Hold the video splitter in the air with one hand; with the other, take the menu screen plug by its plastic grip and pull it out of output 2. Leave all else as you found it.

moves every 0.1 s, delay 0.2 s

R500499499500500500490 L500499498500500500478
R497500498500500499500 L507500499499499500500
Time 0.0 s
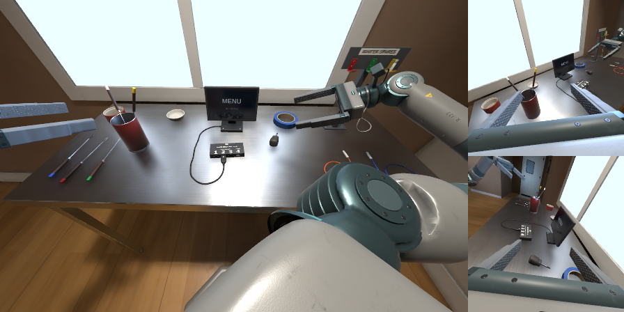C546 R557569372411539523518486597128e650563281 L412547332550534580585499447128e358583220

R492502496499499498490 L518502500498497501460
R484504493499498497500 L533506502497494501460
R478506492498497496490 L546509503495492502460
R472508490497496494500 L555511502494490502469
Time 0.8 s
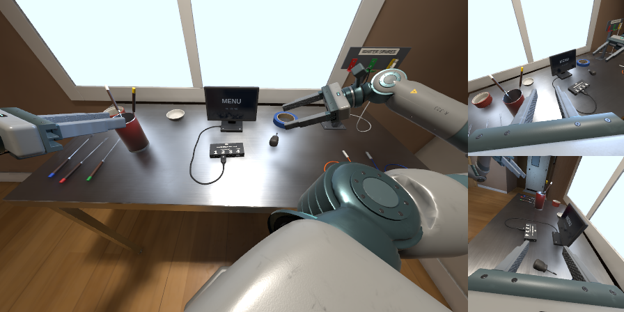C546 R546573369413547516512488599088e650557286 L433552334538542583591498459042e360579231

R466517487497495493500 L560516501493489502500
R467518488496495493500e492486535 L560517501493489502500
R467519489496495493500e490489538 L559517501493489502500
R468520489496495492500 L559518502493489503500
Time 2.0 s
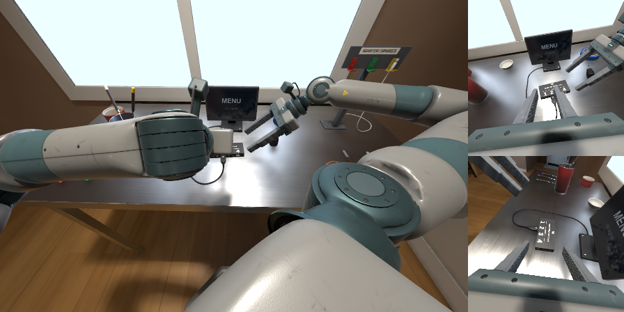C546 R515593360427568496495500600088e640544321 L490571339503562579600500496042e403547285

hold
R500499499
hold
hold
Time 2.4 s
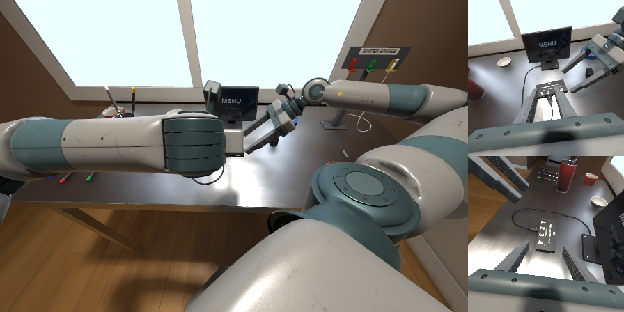C546 R514594360428569496494500600088e638544324 L493573340502563578600500498042e407541287

hold
R500498498 L500498498
hold
R500498498
L500499498
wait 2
R494505498
R488511498
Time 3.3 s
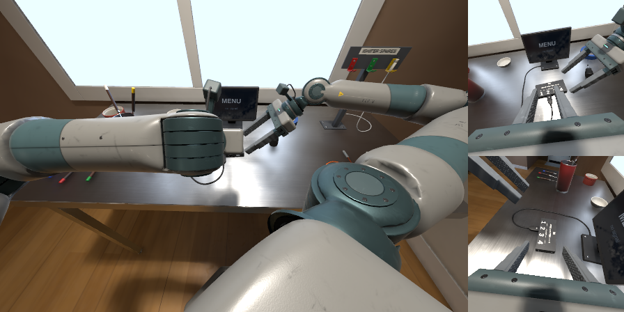C546 R514594359428569496494500600088e638544324 L493573339502563578600500497042e407541287

R481517498499499500500
R479520498
R480519498
R484516497
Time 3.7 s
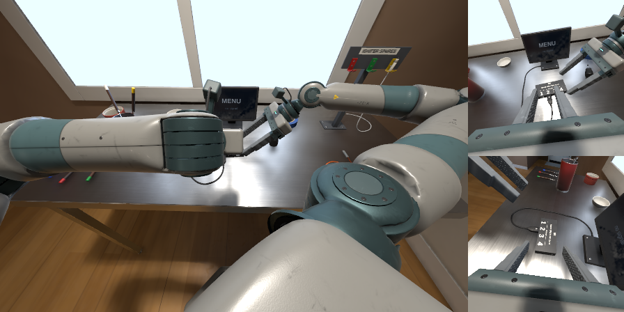C546 R511597359428569496494500600088e636544327 L493573339502563578600500497042e407541287

R489509497
R495504498
hold
R500499499501500500482
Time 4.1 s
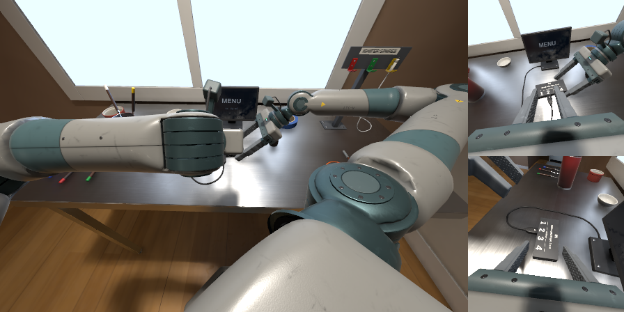C546 R505603359428569495493501600088e633545333 L493573339502563578600500497042e407541287

hold
hold
hold
R500499498500500500460
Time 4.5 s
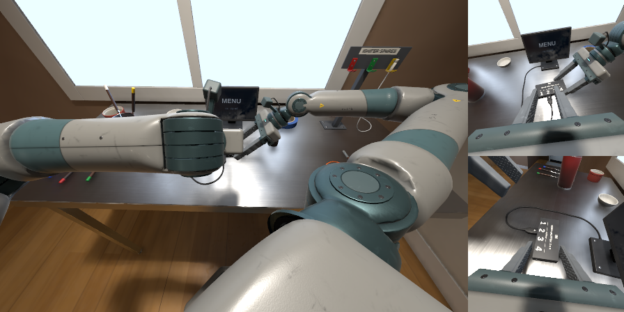C546 R505603359428569495493500600070e632545334 L493573339502563578600500497042e407541287

R500499498500500500460
R500499498500500500490
R500499498500500500490
R500499498500500500490
hold
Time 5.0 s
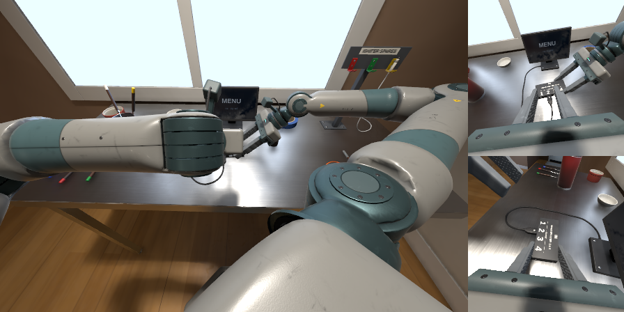C546 R505603359428569495494500600060e632545333 L493573339502563578600500497042e407541287

hold
R500486499500501500500
R500472499500503500500
R499455499500504500500
R499447498500505500500
R499448497500505501500
